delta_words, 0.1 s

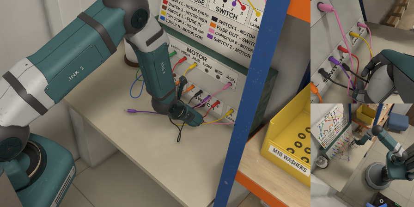R 131 845 833, 0 60 80, 77 51 -38, 6, tips 18 32 107, 18 62 108, 7 43 74. Base. Camera 1717, 1 70 72, 100 -1 0

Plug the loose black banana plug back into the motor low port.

R right 0 close 5t500505500i501495500m500500500 B500500500
